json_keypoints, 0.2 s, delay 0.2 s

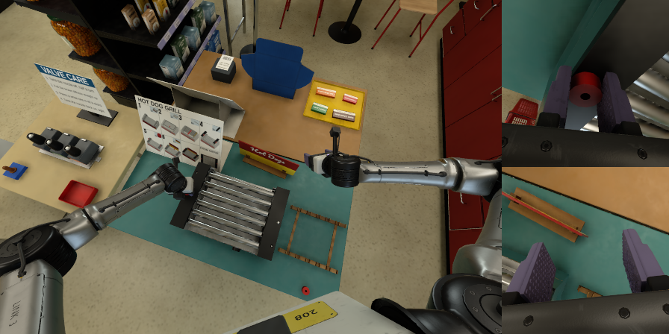R 417 -331 300, 61 -6 -79, -10 -99 0, 68. L 475 177 173, 0 0 -100, -25 -97 0, 29. Base. Head -17 69. Camera 213 -16 942, 34 -11 -93, -29 -96 0
{"right": {"points": [343.9, -323.7, 394.7, 422.0, -287.2, 300.3, 413.0, -375.1, 300.2]}, "left": {"points": [474.8, 176.3, 292.8, 468.3, 152.9, 172.7, 480.7, 200.1, 172.8]}, "base": [0.0, 0.0, 0.000], "head": [-0.299, 1.202]}

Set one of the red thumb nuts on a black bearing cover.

{"right": {"points": [343.9, -323.7, 394.8, 422.0, -287.2, 300.4, 413.0, -375.1, 300.3]}, "left": {"points": [475.8, 176.0, 290.8, 467.9, 147.3, 170.7, 483.1, 205.1, 170.8]}, "base": [0.2, -0.2, 0.000]}
